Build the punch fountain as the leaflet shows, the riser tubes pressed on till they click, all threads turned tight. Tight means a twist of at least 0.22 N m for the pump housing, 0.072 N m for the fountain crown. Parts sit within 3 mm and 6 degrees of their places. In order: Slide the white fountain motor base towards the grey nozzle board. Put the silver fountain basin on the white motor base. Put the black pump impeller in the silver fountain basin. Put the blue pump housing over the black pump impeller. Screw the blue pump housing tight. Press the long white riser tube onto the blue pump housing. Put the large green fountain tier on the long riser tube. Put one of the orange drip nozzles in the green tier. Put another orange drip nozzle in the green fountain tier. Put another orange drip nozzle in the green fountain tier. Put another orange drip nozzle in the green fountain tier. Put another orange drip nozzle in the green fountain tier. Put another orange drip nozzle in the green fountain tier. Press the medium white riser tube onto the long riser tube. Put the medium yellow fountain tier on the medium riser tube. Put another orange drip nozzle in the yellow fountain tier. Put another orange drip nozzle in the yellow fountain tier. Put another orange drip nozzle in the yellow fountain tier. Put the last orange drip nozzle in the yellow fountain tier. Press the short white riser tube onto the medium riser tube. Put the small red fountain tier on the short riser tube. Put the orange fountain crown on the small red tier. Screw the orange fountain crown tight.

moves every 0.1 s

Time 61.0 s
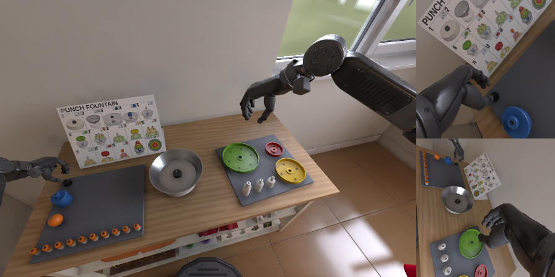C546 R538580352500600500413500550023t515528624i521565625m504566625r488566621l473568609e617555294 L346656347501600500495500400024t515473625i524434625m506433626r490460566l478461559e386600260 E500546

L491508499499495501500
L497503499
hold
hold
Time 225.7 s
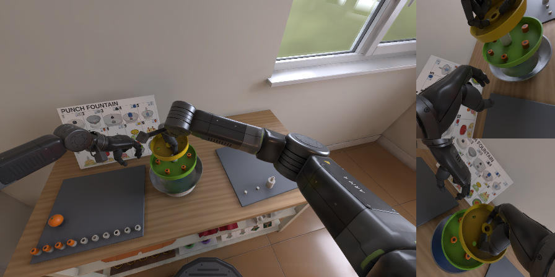C546 R469616354500600500444500583015t517526607i518566607m506545562r490543556l478542551e558579314 L427633353500600500436500423038t515479625i524426625m506427626r490460566l478461559e374570268 E500546

R501507499
R500504499
R501504499
R501504499
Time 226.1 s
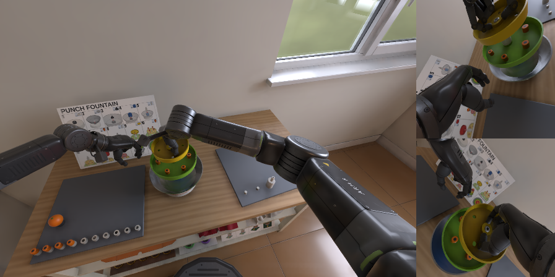C546 R469619354500600500444500583015t517526607i518566607m506545562r490543556l478542551e558581313 L427633353500600500436500423038t515479625i524426625m506427626r490460566l478461559e374570268 E500546

R501505499
R500504499
R500504499
R501504499
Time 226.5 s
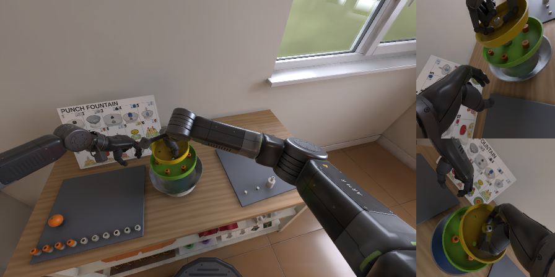C546 R468621354500600500444500583015t517526607i518566607m506545562r490543556l478542551e558582312 L427633353500600500436500423038t515479625i524426625m506427626r490460566l478461559e374570268 E500546

R501503499
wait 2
Lt500501500i500499501m500501499
Lt500508501i498491502m499510495
Lt500519501i496479501m499525477
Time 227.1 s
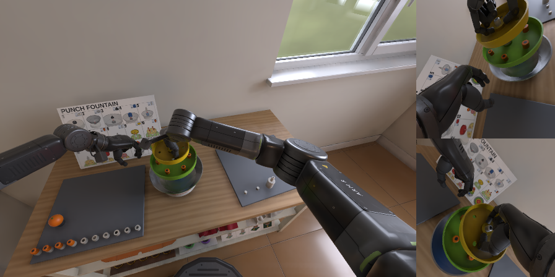C546 R468622354500600500444500583015t517526607i518566607m506545562r490543556l478542551e558582312 L427633353500600500436500423040t515481625i524424627m506430624r490460566l478461559e374570268 E500546

Lt500526499i495474498m499526462
Lt500524497i495480497m498517459
Lt500516497i495486497
Li495494498m501500488
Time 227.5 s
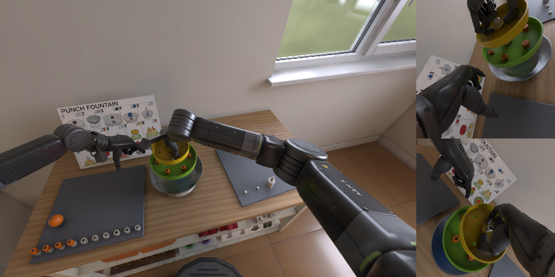C546 R468622354500600500444500583015t517526607i518566607m506545562r490543556l478542551e558582312 L427633353500600500436500423068t515509623i518396625m505456579r490460566l478461559e374570268 E500546

Li497498499m501500495
hold
hold
Le501506499
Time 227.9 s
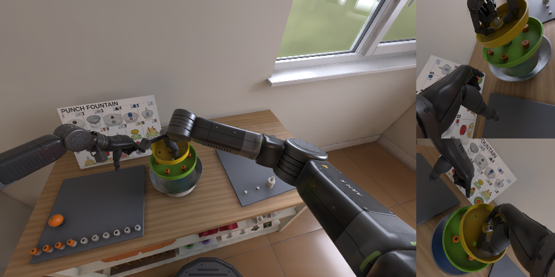C546 R468622354500600500444500583015t517526607i518566607m506545562r490543556l478542551e558582312 L427633353500600500436500423072t515512623i515395624m506456574r490460566l478461559e374570268 E500546

Le502513497
Le504519496
Ri501490497 Le504519495
Le506521496
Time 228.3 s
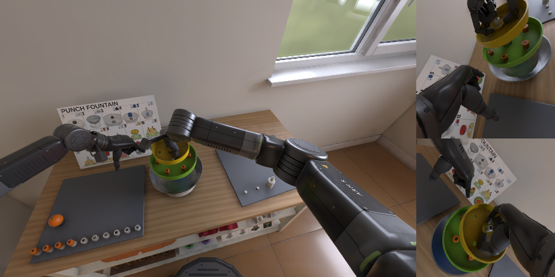C546 R468622354500600500444500583015t517526607i518566608m506545562r490543556l478542551e558582312 L427633353500600500436500423072t515512623i515395624m506456574r490460566l478461559e376577266 E500546

Le507522496
Le508522496
R501501500 Le509524496
Le511525497
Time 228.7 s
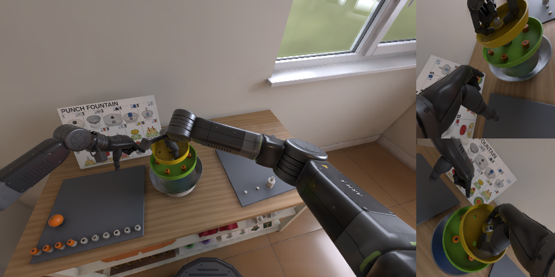C546 R468621354500600500444500583015t517526607i517566608m506545562r490543556l478542551e558582312 L427633353500600500436500423072t515512623i515395624m506456574r490460566l478461559e379586265 E500546

Le514527497
Le517527498
L501499500e519528499
Le521528500
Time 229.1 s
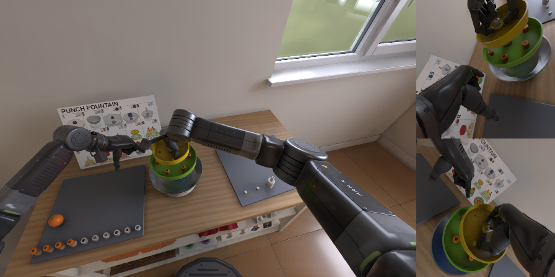C546 R468622354500600500444500583015t517526607i517566608m506545562r490543556l478542551e558583312 L427633353500600500436500423072t515512623i515395624m506456574r490460566l478461559e386598264 E500546

Le521526501
hold
hold
hold
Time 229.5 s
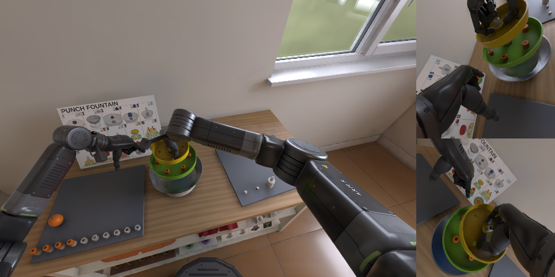C546 R468621354500600500444500583015t517526607i517566608m506545562r490543556l478542551e558582313 L427633353500600500436500423072t515512623i515395624m506456574r490460566l478461559e391604264 E500546

hold
hold
hold
R501499499500500500500
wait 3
R501498499
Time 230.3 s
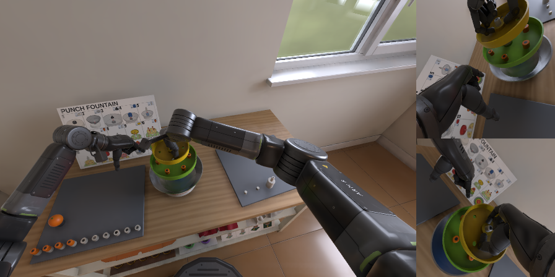C546 R468621354500600500444500583015t517526607i517566608m506545562r490543556l478542551e559582312 L427633353500600500436500423072t515512623i515395624m506456574r490460566l478461559e391604264 E500546

Rt499509495
hold
hold
R501499499t500507497i502491497
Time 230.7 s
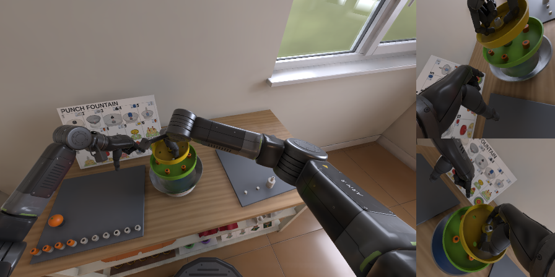C546 R468621354500600500444500583015t516526607i517566608m506545562r490543556l478542551e559582312 L427633353500600500436500423072t515512623i515395624m506456574r490460566l478461559e391604264 E500546

Rt500503499i501496499
Rt500499500i499500500
Ri499501500
Rt500498500i499502500
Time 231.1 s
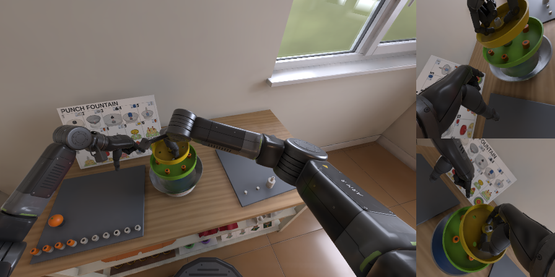C546 R468621354500600500444500583016t516525607i517567608m506545562r490543556l478542551e559582312 L427633353500600500436500423072t515512623i515395624m506456574r490460566l478461559e391604264 E500546

Rt500497500i500503500
Rt500495500i500505500m500500501r500500501
Rt500494499i499508499m500499505r500498503l500500503
Rt500497499i499508499m500499506r500498506l500499504
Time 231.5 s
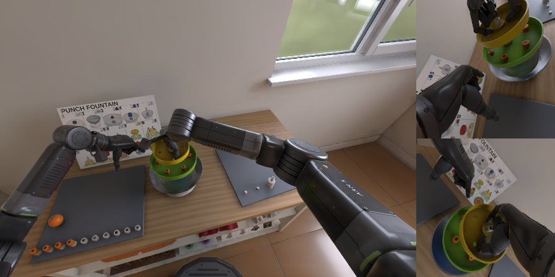C546 R468621354500600500444500583024t516520607i517572608m506545564r490542557l478542552e559582312 L427633353500600500436500423072t515512623i515395624m506456574r490460566l478461559e391604264 E500546

Ri499506499m500500506r500499504l501497504
R501498499i500501500m500500506r500500502l501498504
R501492499i500498500m500499505r500500502l500500503
R501484500m500499505l500500503
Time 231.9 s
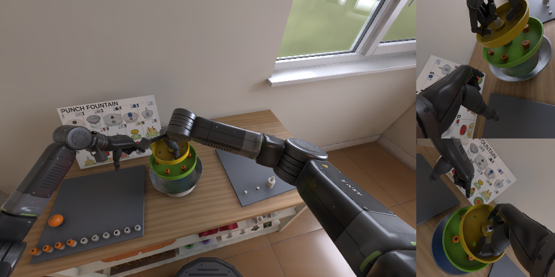C546 R469620354500600500444500583026t516519606i516576607m506544572r490541562l479539557e559582312 L427633353500600500436500423072t515512623i515395624m506456574r490460566l478461559e391604264 E500546

R507478500r500500502
R516478498500501500500i500499500r500500502 L500499498t500493502i500502501
R531487498500503500500r500500502l501500501 L495502490500498500500t500487501i500507501
R544498498500505500500r500500502 L488506479500496500500t500484501i500512501
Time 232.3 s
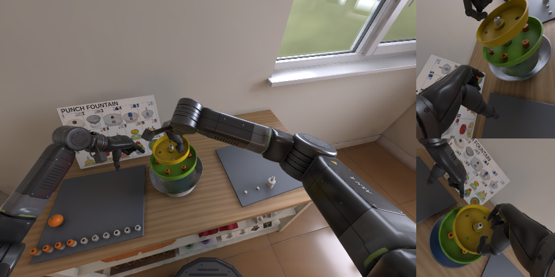C546 R475613354500600500446500584025t516519606i516575607m506544574r490541564l479539559e564579313 L426633351500600500437500423064t515506624i515399625m506456574r490460566l478461559e390604262 E500546

R551507497500505500500 L479511467500494500500t500488500i500513500
R553510497500505500500e545505489 L473515458500493500500t500489500i500512500
R554513497500505499500 L470517453500492500500t500488500i500512500
R553515497499505499500 L470517454500491500500t500488500i500513500e488490444
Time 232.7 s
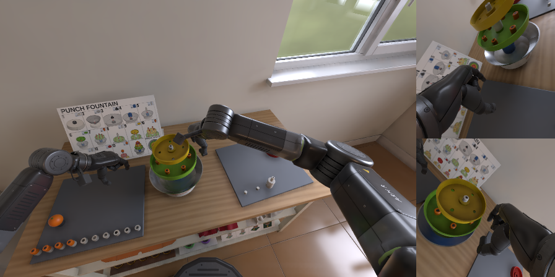C546 R496617353500600501452499588025t516519606i516575607m506544574r490541566l479539560e583582309 L415640336500600500445500417040t515490624i515415625m506456574r490460566l478461559e382601242 E500546

R553518498499505500500 L470517454500491500500t500489500i500512500e495492445
R551519498500505500500 L471518455499492500500t500491500i500512500e501494446
R551520498500505500500 L471518454499492501500t500492500i500505500
R550520498500505500500 L470518454499491501500t500497500i500505500
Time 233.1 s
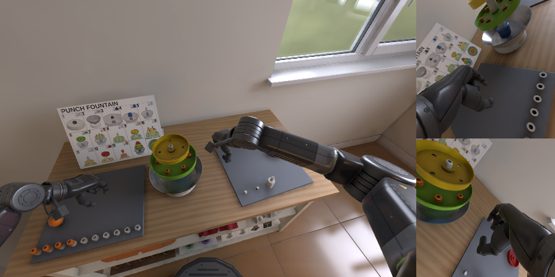C546 R518625353500600500459500591025t516519606i516575607m506544574r490541566l479539560e601585299 L402647317500600501456501410020t515478624i515429625m506456574r490460566l478461559e382598219 E500546

R547519498500505500500 L470518454499491500500t500497500i500504500
R543518499500504500500 L469518454499492500500t500499500i500502500
R533514499500503500500 L471517457500492500500t501490498i501510498m500500499r500500499l501500499
R523509500499502500500 L474515462500493501500t500499500i500501500m500500501r500500501l501500500
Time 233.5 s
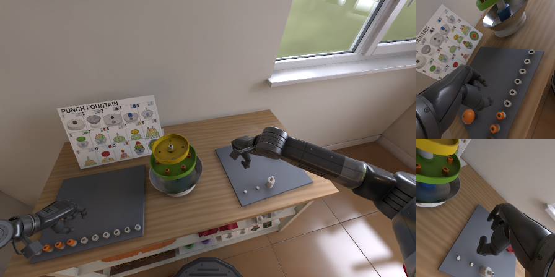C545 R535632352500600501464500593025t516519606i516575607m506544574r490541566l479539560e612586289 L389654298500600501467501406014t515474624i516433625m506456574r490460566l479461559e389597200 E500546

R513505500 L480512470499494501500t501493499i501507499m500500499r500500499l500500499
L487508481499496500500t500503501i499496501m500500501r500500501l500500501
L493504490
L497501496
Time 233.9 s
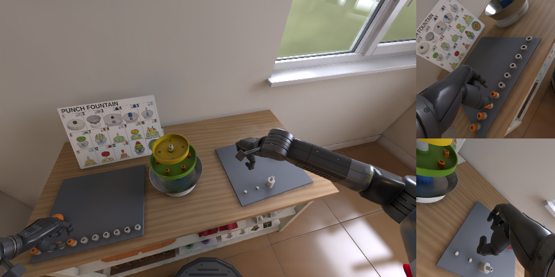C545 R538634352500600500465500594025t516519606i516575607m506544574r490541566l479539560e614586288 L383658289500600500473501404012t515472624i515434625m506456574r490460566l479461560e394596193 E500546

hold
hold
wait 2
R501500501 L501500501
R500501502 L502500503
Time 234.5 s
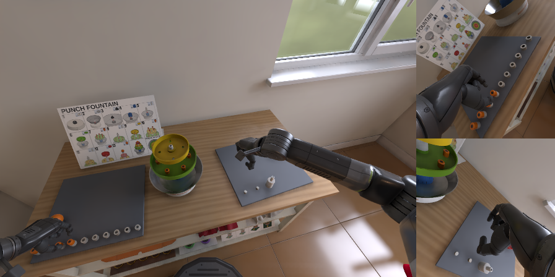C545 R538634352500600500465500594025t516519606i516575607m506544574r490541566l479539560e614586288 L383658288500600500473500404014t515474624i515433626m506456575r490460566l479461560e394596193 E500546

hold
hold
R501500501
hold
L501501500
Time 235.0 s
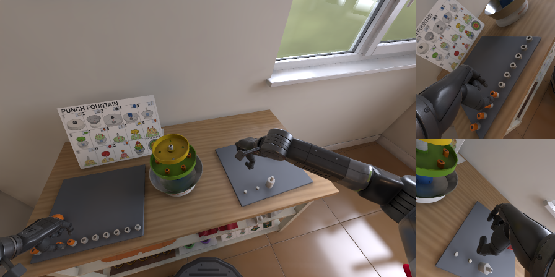C545 R538634353500600500465500594025t516519606i516575607m506544574r490541566l479539560e614586288 L383659289500600500473500404014t515474624i515433626m506456575r490460566l479461560e394596193 E500546

L500507499
L500512499500499501500
L500514500
L501512500
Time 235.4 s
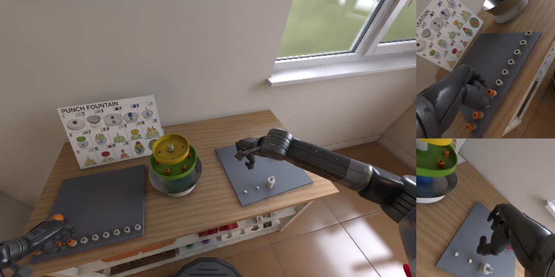C545 R538634353500600500465500594025t516519606i516575607m506544574r490541566l479539560e614586288 L383664288499600500474500404014t515474624i515433626m506456575r490460566l479461560e395598194 E500546

L500509500
L500506500t500495500i500504500
L501504501t500494500i500505500
Li500506500
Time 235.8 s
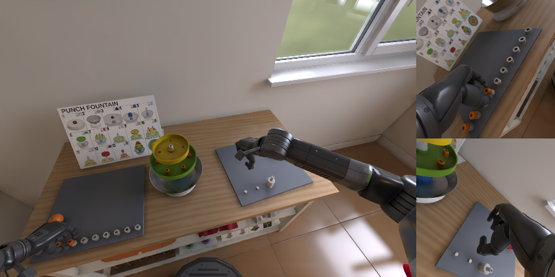C545 R538634353500600500465500594025t516519606i516575607m506544574r490541566l479539560e614586288 L383666288499600500474500404008t515469625i515437626m506456575r490460566l479461560e395599194 E500546

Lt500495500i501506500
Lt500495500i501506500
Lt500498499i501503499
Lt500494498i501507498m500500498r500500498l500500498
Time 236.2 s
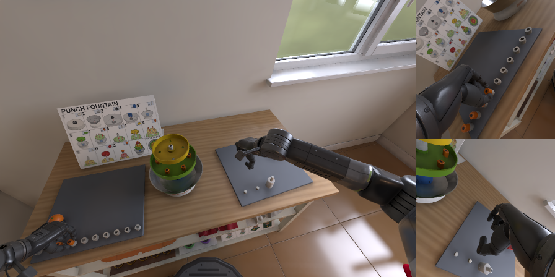C545 R538634353500600500465500594025t516519606i516575607m506544574r490541566l479539560e614586288 L383666288499600500474500404005t515468625i516439626m506456575r490460566l479461560e395599194 E500546

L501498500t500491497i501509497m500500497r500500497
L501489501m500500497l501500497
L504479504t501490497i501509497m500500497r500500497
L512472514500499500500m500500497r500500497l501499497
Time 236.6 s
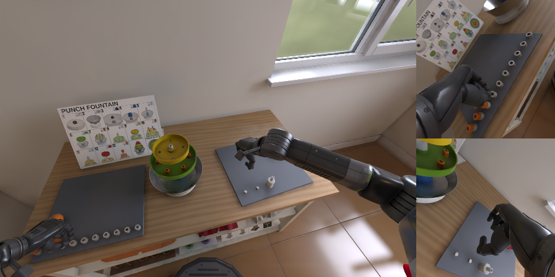C545 R538634353500600500465500594025t516519606i516575607m506544574r490541566l479539560e614586288 L384661290499600500474500403000t516460622i517447624m506456571r490460563l479461557e395598194 E500546

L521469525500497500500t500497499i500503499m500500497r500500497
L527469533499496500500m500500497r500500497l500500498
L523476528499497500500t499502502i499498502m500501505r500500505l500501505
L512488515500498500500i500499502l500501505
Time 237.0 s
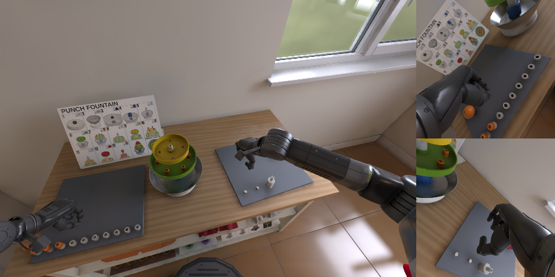C546 R538634352500600500465500594025t516519606i516575607m506544574r490541566l479539560e614586288 L393650300499600499478499402000t515461623i516446625m506457571r490460563l479461557e391599200 E500546

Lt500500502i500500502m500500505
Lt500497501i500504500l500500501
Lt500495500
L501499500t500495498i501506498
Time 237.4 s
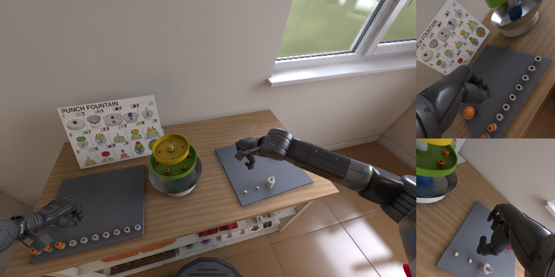C545 R538634353500600500465500594025t516519606i516575607m506544574r490541566l479539560e614586288 L393650301499600500479500402000t515460625i516447626m506456574r490460566l479461560e391599201 E500546

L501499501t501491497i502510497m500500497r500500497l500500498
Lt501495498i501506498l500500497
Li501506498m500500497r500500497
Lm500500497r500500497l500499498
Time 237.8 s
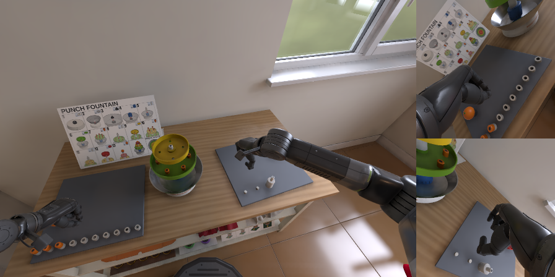C545 R538634353500600500465500594025t516519606i516575607m506544574r490541566l479539560e614586288 L393650301499600500479500402000t515461625i517450625m506456571r490460563l479461557e391599201 E500546

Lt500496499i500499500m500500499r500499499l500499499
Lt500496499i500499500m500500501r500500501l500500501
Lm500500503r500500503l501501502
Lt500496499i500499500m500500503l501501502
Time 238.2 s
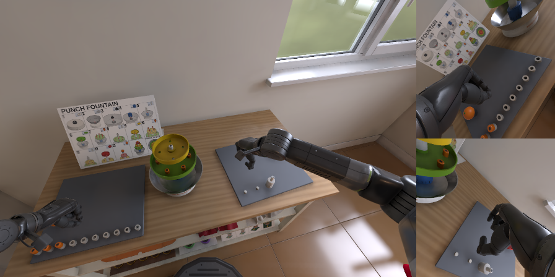C545 R538634353500600500465500594025t516519606i516575607m506544574r490541566l479539560e614586288 L393650301499600500479500402000t515461625i517450625m506456572r490460564l479461558e391599201 E500546

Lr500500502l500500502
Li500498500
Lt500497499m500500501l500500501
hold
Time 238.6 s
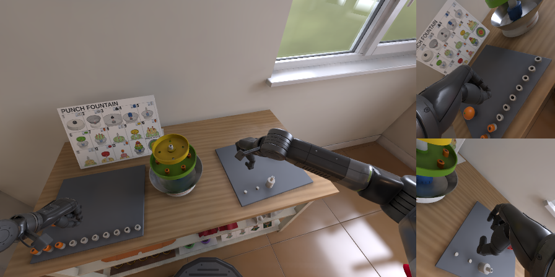C545 R538634353500600500465500594025t516519606i516575607m506544574r490541566l479539560e614586288 L393650301499600500479500402000t515462625i517450625m506456573r490460565l479461559e391599201 E500546

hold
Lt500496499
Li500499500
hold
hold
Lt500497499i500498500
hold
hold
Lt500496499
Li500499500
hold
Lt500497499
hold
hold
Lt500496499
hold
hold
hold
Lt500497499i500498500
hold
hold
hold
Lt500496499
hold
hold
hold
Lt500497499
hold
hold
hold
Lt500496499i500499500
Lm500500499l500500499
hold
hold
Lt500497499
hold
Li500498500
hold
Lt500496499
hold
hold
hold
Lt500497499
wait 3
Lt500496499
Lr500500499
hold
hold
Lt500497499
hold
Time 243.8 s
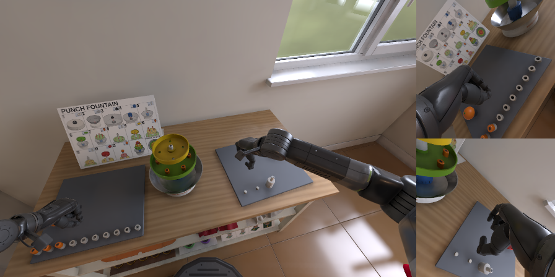C545 R538634353500600500465500594025t516519606i516575607m506544574r490541566l479539560e614586288 L393650301499600500479500402000t514461625i518450625m506456573r491460564l479461558e391599201 E500546

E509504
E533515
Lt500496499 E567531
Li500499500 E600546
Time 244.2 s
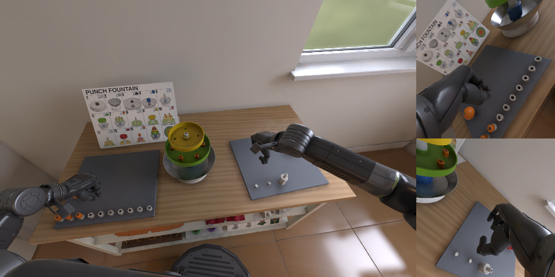C550 R557633346500600500481500598025t516519606i516575607m506544574r490541566l479539560e621584270 L406649319499600500463500407000t514461625i518450625m506456573r491460564l479461558e387598221 E509550

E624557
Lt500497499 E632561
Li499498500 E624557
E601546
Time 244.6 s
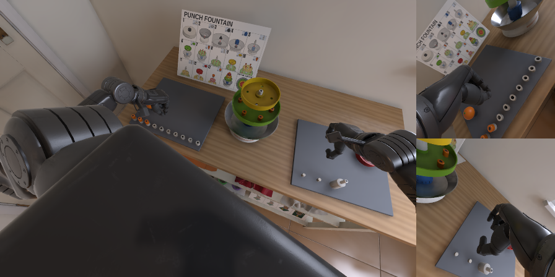C564 R608629306500600500534500594025t516519606i516575607m506544574r490541566l479539560e624581208 L464645361500600500421500439000t514462625i518450625m506456573r491460564l479461558e397594286 E540564

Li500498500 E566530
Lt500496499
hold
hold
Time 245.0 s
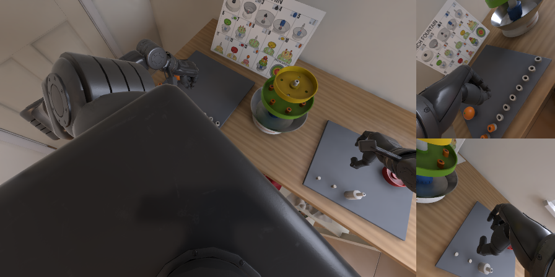C568 R618628289500600500549500587025t516519606i516575607m506544574r490541566l479539560e617580190 L485644367500600500412500453000t514461625i518450625m506456573r491460564l479461558e407593304 E550569

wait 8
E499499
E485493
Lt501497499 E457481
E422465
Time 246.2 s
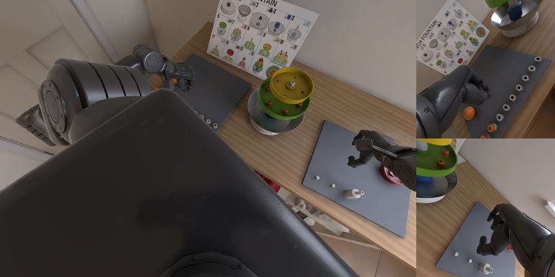C567 R615628295500600500544500590025t516519606i516575607m506544574r490541566l479539560e620580195 L478644365500600500414500448000t514461625i518450625m506456573r491460564l479461558e404593298 E547567

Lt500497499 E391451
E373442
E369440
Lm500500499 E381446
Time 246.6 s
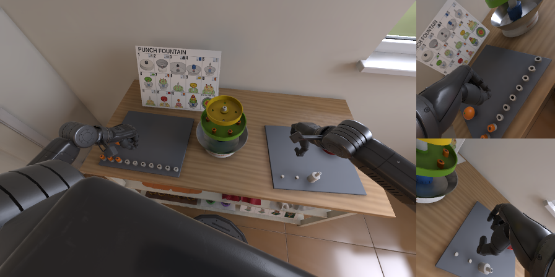C554 R574632337500600500497500600025t516519606i516575607m506544574r490541566l479539560e626583252 L420648334499600500449500414000t514462624i518450625m506456573r491460564l479461558e387596240 E518554

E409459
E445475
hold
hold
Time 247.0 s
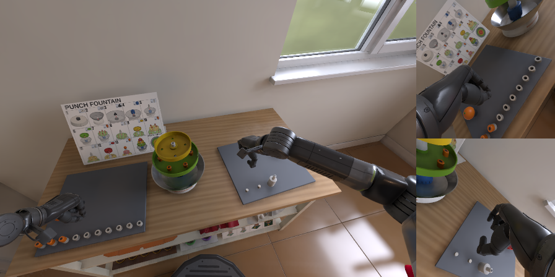C546 R539634352500600500466500594025t516519606i516575607m506544574r490541566l479539560e614586287 L393650302499600500478500402000t514462624i518450625m506456572r491460564l479461558e391599202 E501546

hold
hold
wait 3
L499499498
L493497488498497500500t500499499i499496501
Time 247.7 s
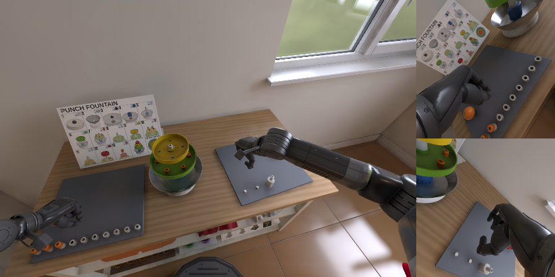C546 R538634353500600500465500594025t516519606i516575607m506544574r490541566l479539560e614586288 L393650300499600500479500402000t514462624i518450625m506456572r491460564l479461558e391599200 E500546

L487495476495494500500t500506500i499489502m500500501r500500501
L480493464493492499500t500513500i498482502m500500502l500500501
L475491456492490499500t500514500i498480501r500500502e515492473
L472491452491489499500i498483500e527507476
